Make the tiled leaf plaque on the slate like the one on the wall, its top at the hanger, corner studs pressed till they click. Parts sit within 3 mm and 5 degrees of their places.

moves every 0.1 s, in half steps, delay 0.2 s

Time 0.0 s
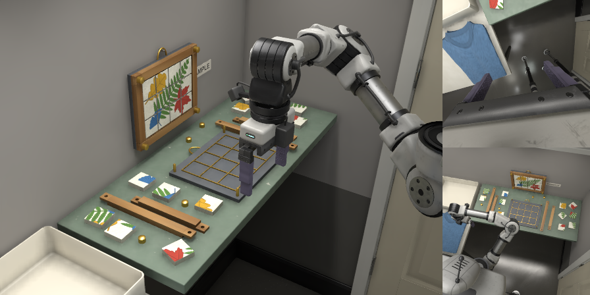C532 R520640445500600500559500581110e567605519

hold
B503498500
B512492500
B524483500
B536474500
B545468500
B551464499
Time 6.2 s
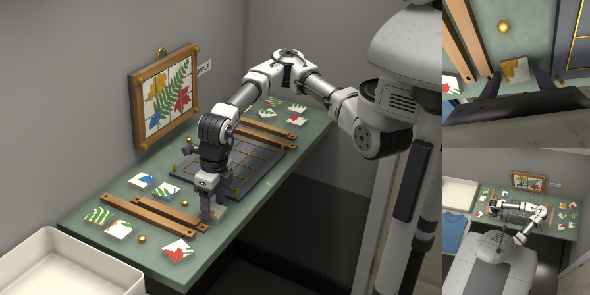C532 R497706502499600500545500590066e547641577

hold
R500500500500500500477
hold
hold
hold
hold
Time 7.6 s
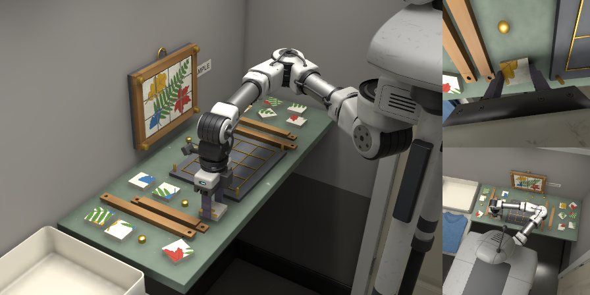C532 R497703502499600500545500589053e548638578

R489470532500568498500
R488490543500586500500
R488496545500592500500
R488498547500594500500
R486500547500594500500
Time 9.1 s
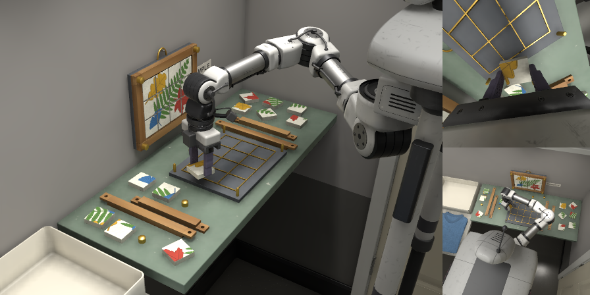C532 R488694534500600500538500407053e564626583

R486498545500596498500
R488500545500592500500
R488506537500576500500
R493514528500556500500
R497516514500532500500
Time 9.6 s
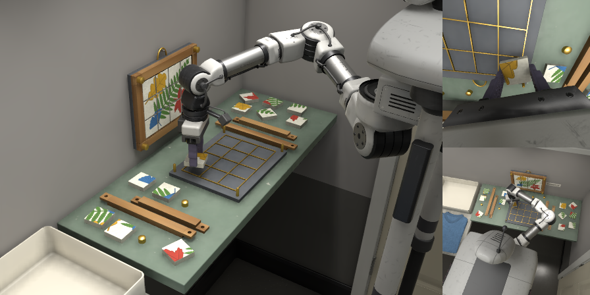C532 R485694545500600500465500406053e566622583

R498514506500514500500
R498510500
R500506500
R500504500500500500500
hold
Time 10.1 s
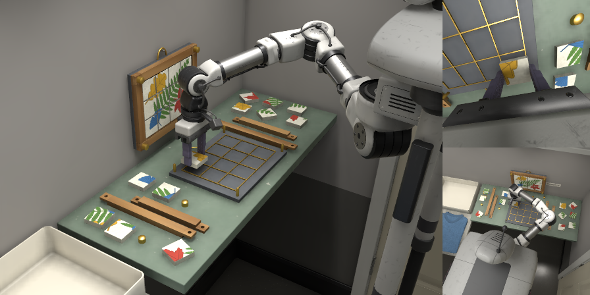C532 R484698548500600500447500415053e566623583

hold
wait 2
R506500500
R510502500
R508508500
R502514500
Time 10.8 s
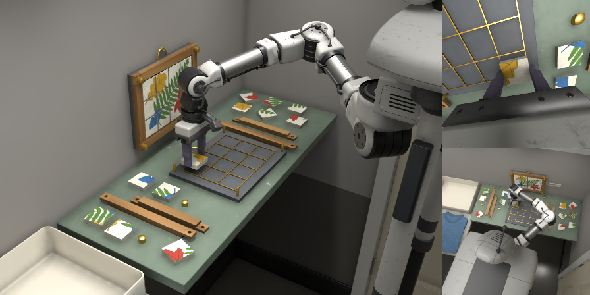C532 R485698548500600500447500415053e567623583

R500520500
R500522500
R500518498
R500512500
hold
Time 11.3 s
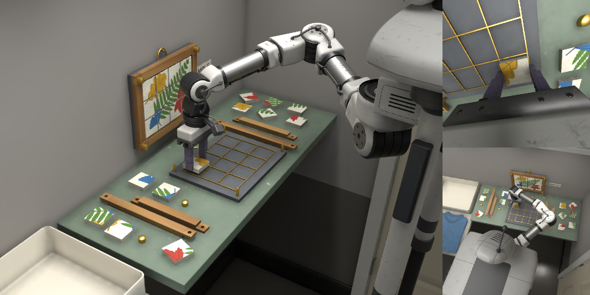C532 R485702548500600500447500415053e566625584

hold
R500502500500500500513
hold
hold
hold
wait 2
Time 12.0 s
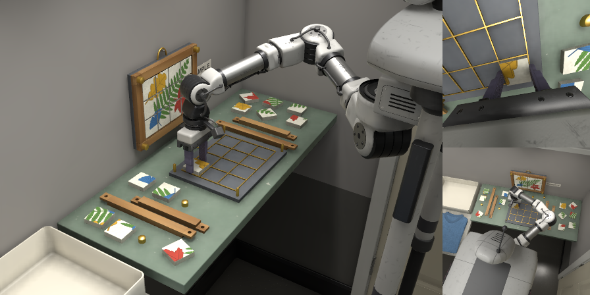C532 R485703548500600500447500415064e566626584

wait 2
R500488500
R500478500500498500500
R494466498500492500500
R484466495500480500500
R461476486500454500500
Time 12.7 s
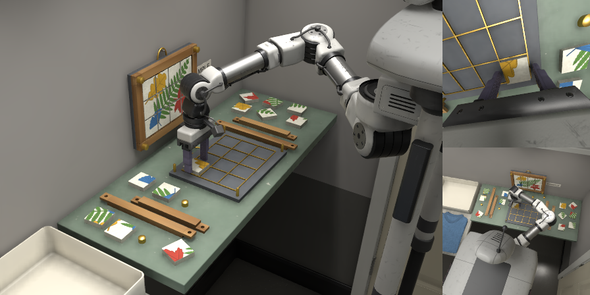C532 R485700548500600500448500415066e567624583

R439490479500430500500
R423500473500412500500
R417500472500402502500
R415500470500398502500
R415500470500398502500
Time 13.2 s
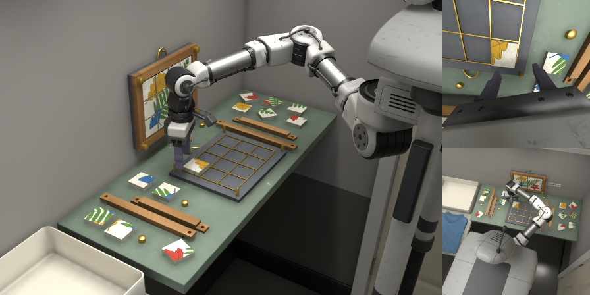C532 R472696543501600500498500400066e552628578

R417500470500402502500
R423500473500408502500
R441508479500428502500
R461514486500452502500
R480518493500476502500
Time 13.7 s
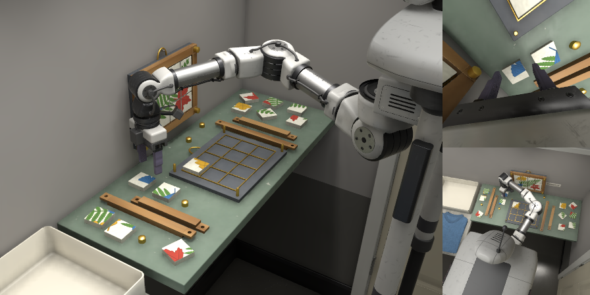C532 R452696535501600500574499433066e534633568

R492514498500490502500
R500512500
R500508500
R500504500
R500502500
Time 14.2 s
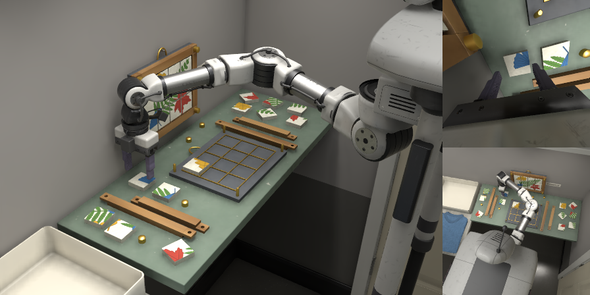C532 R448700534500600500584500446066e532636566

hold
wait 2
R506502502
R512504501
R510510502
R504516500
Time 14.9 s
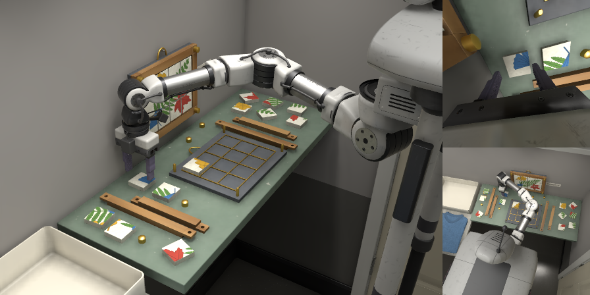C532 R449701534500600500584500445066e533636567

R500524500
R500526500
R500520500
R500512500
hold
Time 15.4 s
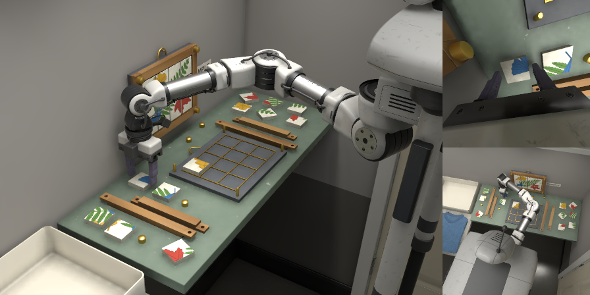C532 R450706534500600500584500445066e533638567

hold
R500500500500500500477
hold
hold
hold
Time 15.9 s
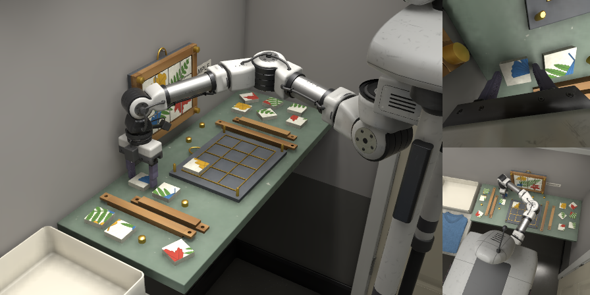C532 R450707534500600500584500445061e533639567

hold
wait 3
R500490500
R502476500500498500500
R512452499500490500500
R530436499500480500500
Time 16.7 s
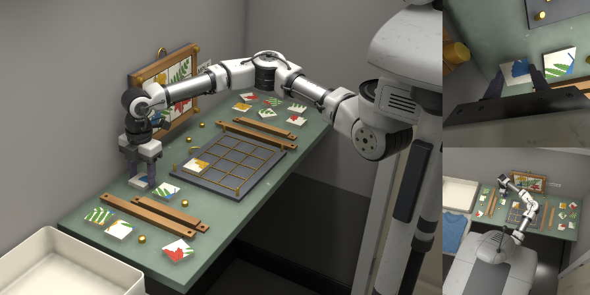C532 R450705534500600500584500446053e533638567

R562446499500456500500
R592470498500432500500
R614490497500414500500
R624498497500406500500
R630500496500402500500
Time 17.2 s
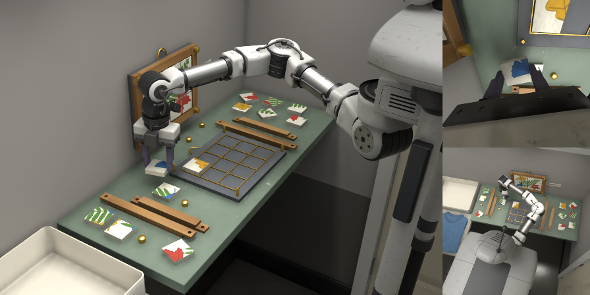C532 R467695534499600500599501487053e547632576

R630502496500402498500
R628502494500402498500
R624504495500406498500
R606508495500420500500
R580514496500440500500
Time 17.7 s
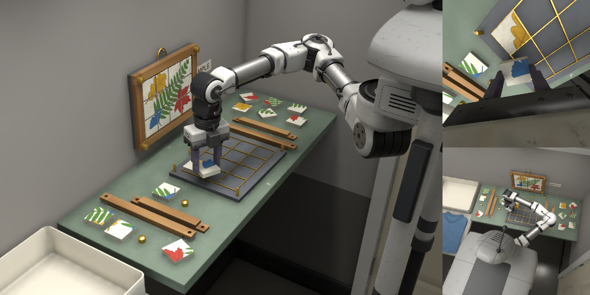C532 R501695533499600500570500571053e572633587

R546518498500464498500
R520516499500484498500
R504512500
R500508500
hold
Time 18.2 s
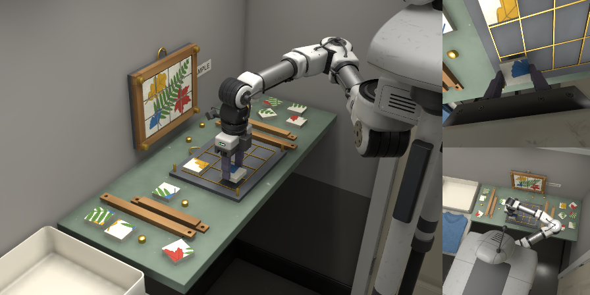C532 R510698532500600500553500585053e581636589

hold
hold
R500500500
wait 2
R498506500
R496514500500498500500
R496520500
R498518500
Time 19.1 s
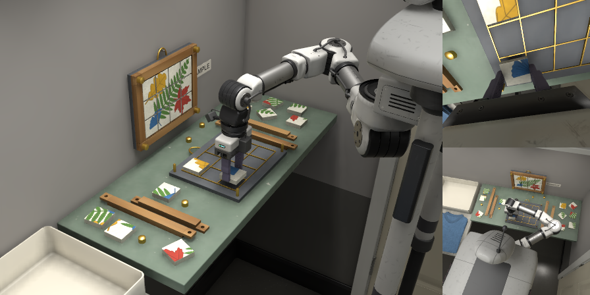C532 R510700532500600500553500585053e580637589

R500514500
R500508500
R500506500
hold
hold
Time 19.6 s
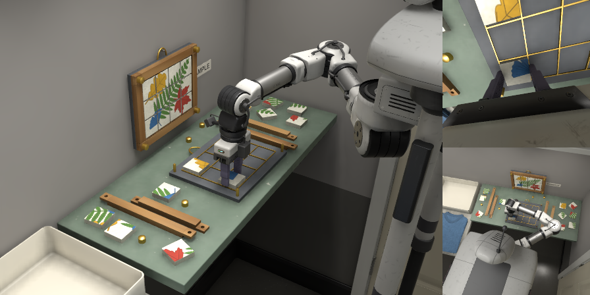C532 R509703532500600500552500585053e580638589

R500502500500500500513
hold
hold
hold
hold
hold
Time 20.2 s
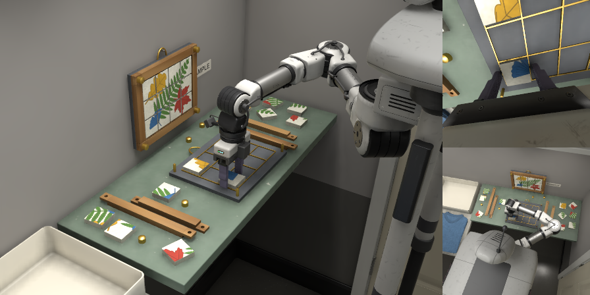C532 R509703532500600500552500585066e580638589

hold
R500488500
R498476500
R490464494
R477464483
R446476460
R415490440
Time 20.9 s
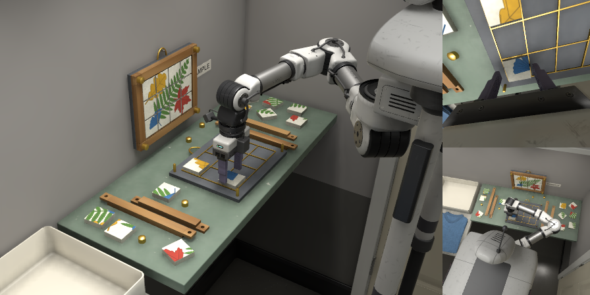C532 R507697531500600500552500585066e577635588

R392500423
R384500415
R382500413
R380500413e374512423
R378500413500498502500
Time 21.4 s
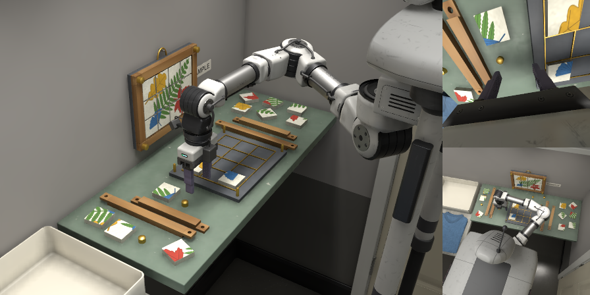C532 R482696512501600500552499585066e545634576

R378500411
R382500413
R386502417498500502500
R407510434
R432520453
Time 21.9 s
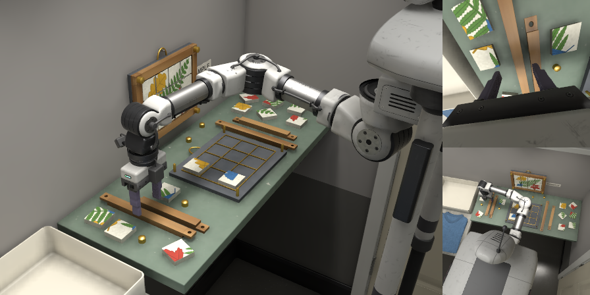C532 R452696490501600500552499586066e519636551

R463522476
R484520491
R496514500
R500510502
hold
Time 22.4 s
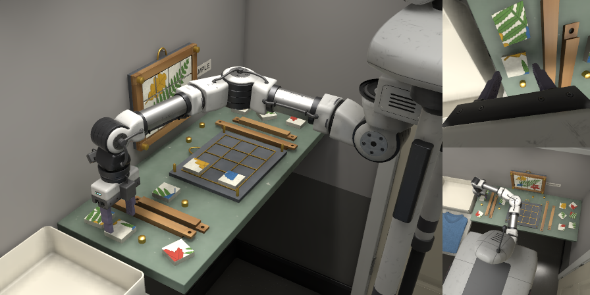C532 R443701483500600500552500586066e512639541

hold
R500500500
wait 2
R498508500
R496518502
R496524502
R498522500
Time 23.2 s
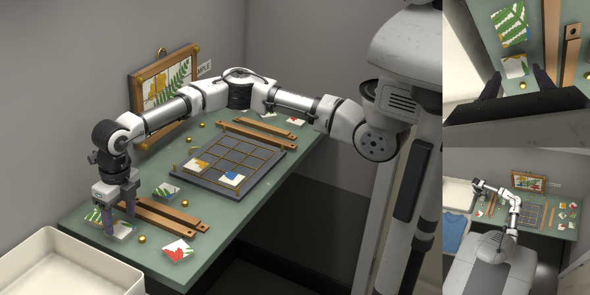C532 R443703484500600500552500586066e512640541

R500516500
R500512500
hold
hold
hold
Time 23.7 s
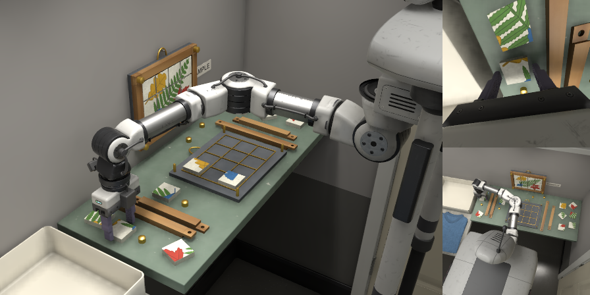C532 R442707484500600500552500586066e512642541

R500500500500500500477
hold
hold
hold
hold
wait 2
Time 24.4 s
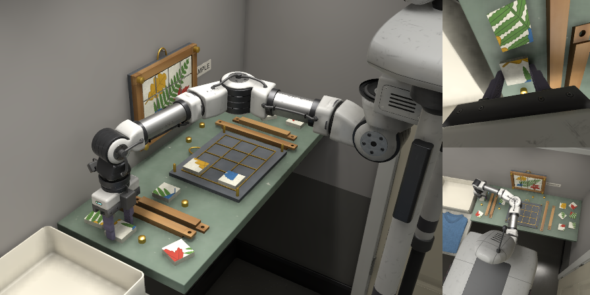C532 R442707484500600500552500586053e512642541

hold
R500488500
R502474502
R510450510
R523438521
R546446546
R569470571
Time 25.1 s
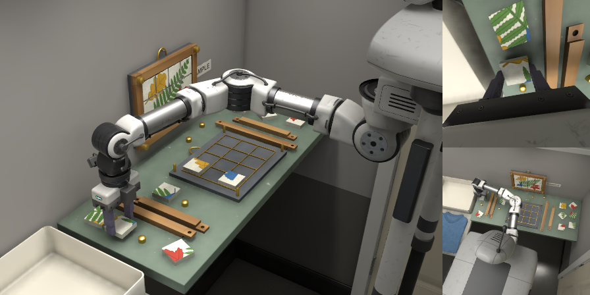C532 R443700485499600500552500586053e514638544

R586488588
R594496594
R598500598
R599502600502502498500
R599502600
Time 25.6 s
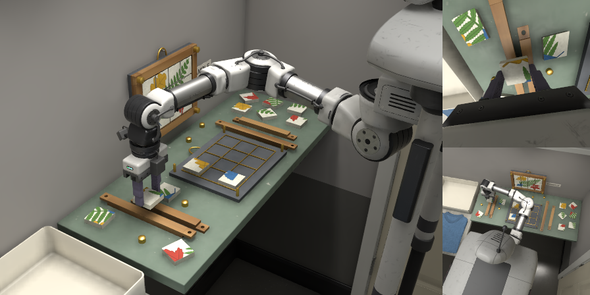C532 R462694504499600500552501586053e533634567

R598502598
R598500598
R594502594
R578508579
R559514557
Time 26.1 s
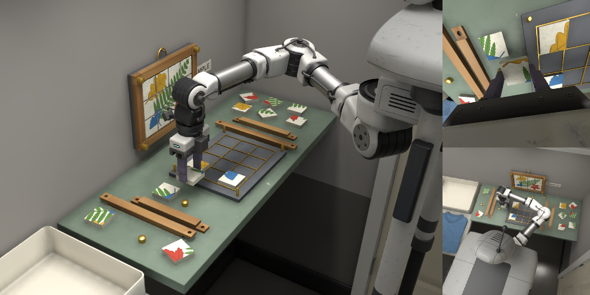C532 R487694529500600501552500585053e563634584

R533516533
R515514513
R502512502
R500508500500502500500
R500504500
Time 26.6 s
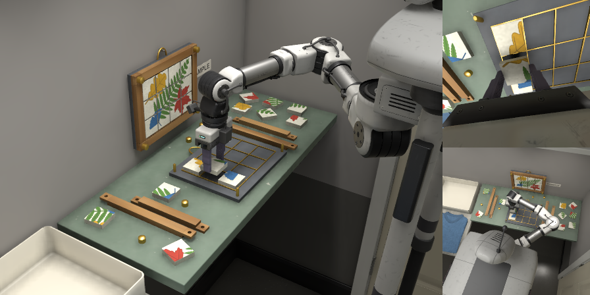C532 R497697539500600500552500585053e574636587

hold
hold
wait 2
R498508502
R498516502
R498522502
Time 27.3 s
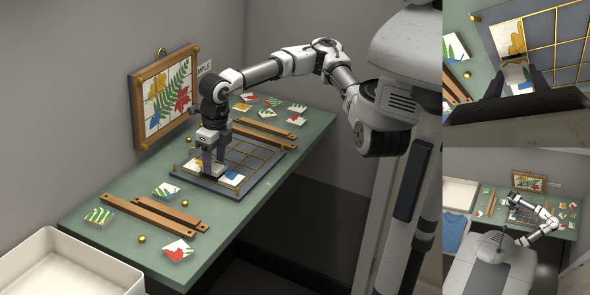C532 R497699540500600500553500585053e574636588

R500520500
R500516500
R500510500
hold
hold
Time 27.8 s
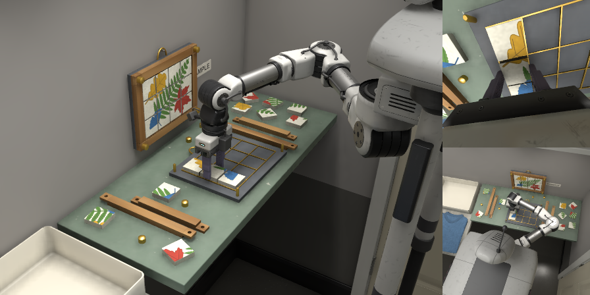C532 R497703540500600500553500585053e574638588

R500502500500502500513
hold
hold
hold
hold
hold
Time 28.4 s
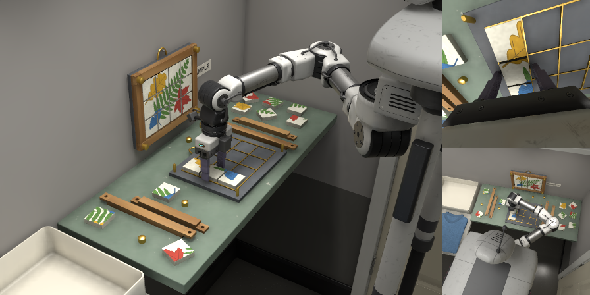C532 R497703540500600500554500584066e574639588

R500488500
R498478500
R490466496
R477464487
R445474468500498500500e435498483
R416490452e405504472
R393500439500498500500
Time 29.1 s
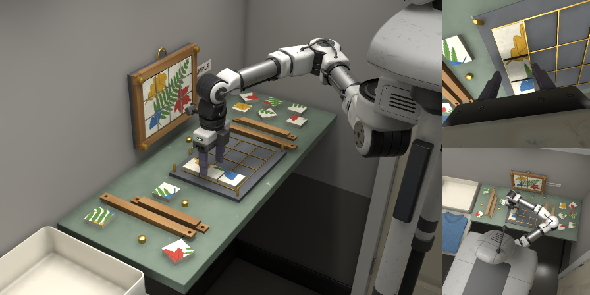C532 R494697538500600500554500584066e568636586

R389502439500498502500
R408510448
R434520463500498502500
R463522482
R486518495
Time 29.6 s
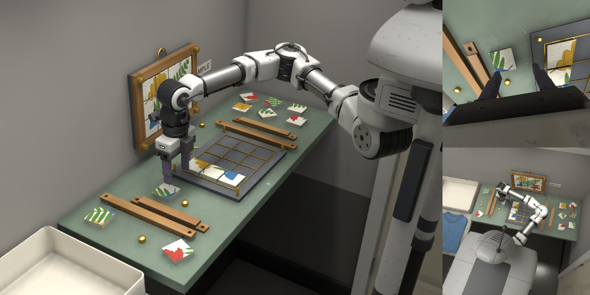C532 R470697524500600500552500585066e543637575

R498512500
R500508500
R500506500
hold
hold
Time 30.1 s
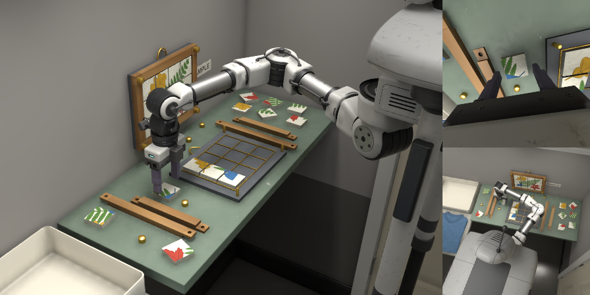C532 R467701523500600501552500586066e541639574

hold
hold
R498508500
R498516500500498500500
R498524498
R498524498
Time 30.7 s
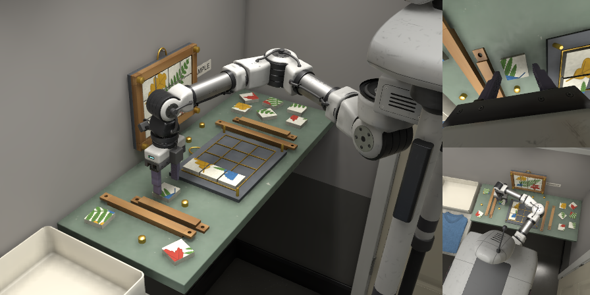C532 R466703523499600501551500586066e541640574

R500518500
R500510500
R500504500
R500502500
R500500500500500500477
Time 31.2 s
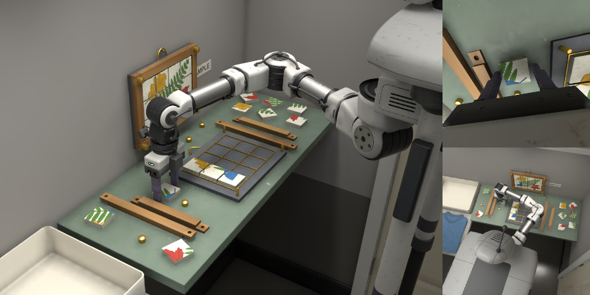C532 R466707522499600501551500586066e541641574

hold
R500500500
hold
hold
hold
hold
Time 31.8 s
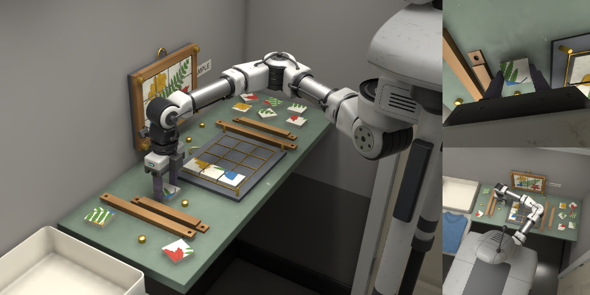C532 R466707522499600501551500586053e541641574

hold
R500488500
R502474502500502500500
R510450506500510500500
R525438511500520498500
R553448522500544498500
R579470531500568498500
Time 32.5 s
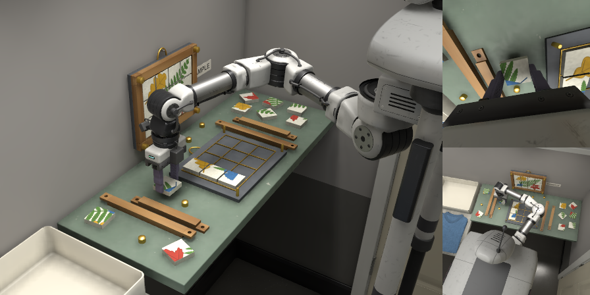C532 R470697524500600500559500581053e543637575

R598488542500588500500
R606496545500596498500
R610500547500598498500
R610502545498598498500e619490531
R608502545498598498500e619490521
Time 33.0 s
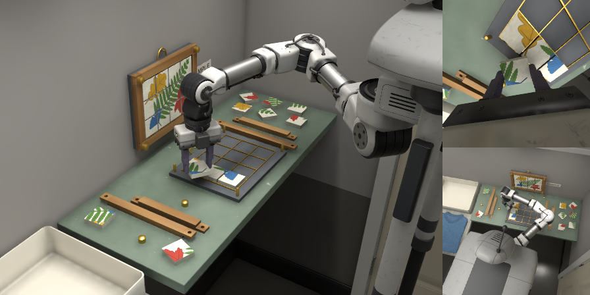C532 R492694534500600501597500523053e567631585

R604502543500594498500e619488513
R586506536500578498500
R565514525500558498500
R537516514500534498500
R514514507
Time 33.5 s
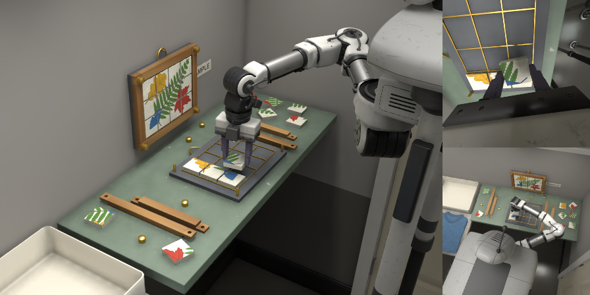C532 R516696544500600500588500453053e594629588

R502510502500504500500
R500508500
hold
R500502500
hold
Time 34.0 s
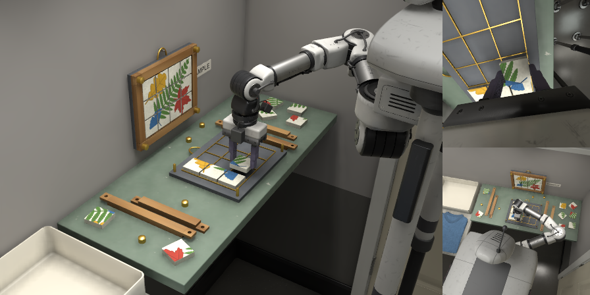C532 R518698545500600500585500447053e596630588

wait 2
R500508500500498500500
R500514498
R500520498
R500520500
R500516500
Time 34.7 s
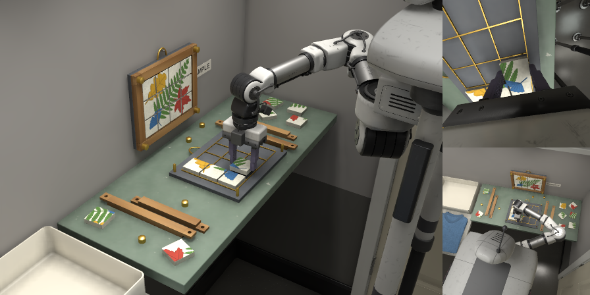C532 R517701544500600500585500448053e596631589

R500510500
hold
hold
R500502500500500500513
hold
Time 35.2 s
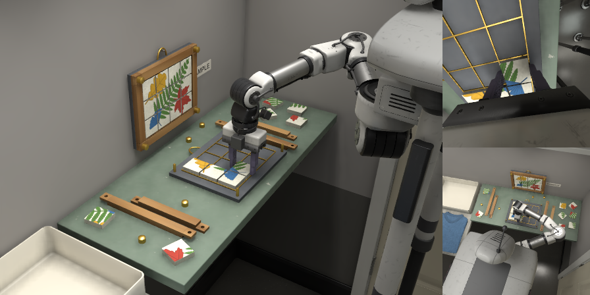C532 R518703544500600501585500448053e595632589

hold
hold
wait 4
R500488500
R502476502
R507466512
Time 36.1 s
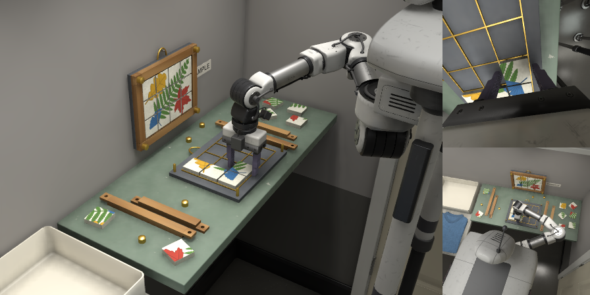C532 R518703544500600500585500448066e595632589

R515464527
R531474561502500498500
R546490592504500498500
R559498617504500498500
R564500627504500498500
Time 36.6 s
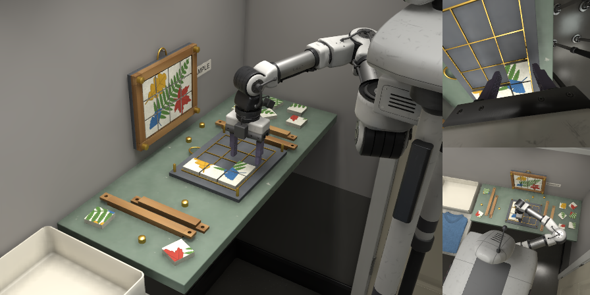C532 R522696553501600501585500448066e607629587

R566500629506500498500
R566502629506500498500
R566500629506500496500
R566500629
R566500629506500498500
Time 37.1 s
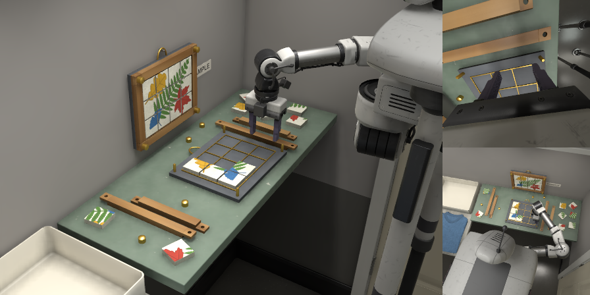C532 R538696585503600505585500448066e628630581

R566500629506500498500
R566498629506500498500
R564498629506500496500
R564500629508500498500
R559502621506500498500
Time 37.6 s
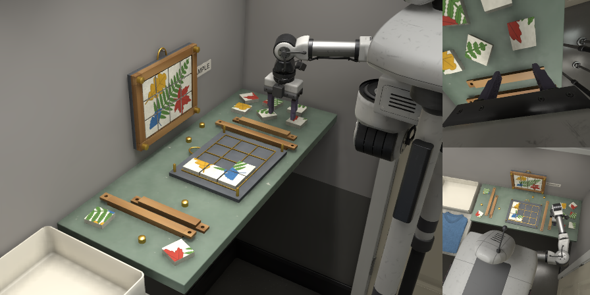C532 R555696618505600508585500448066e635631578

R548510600506500498500
R533518571
R516522537
R505520516
R498514504
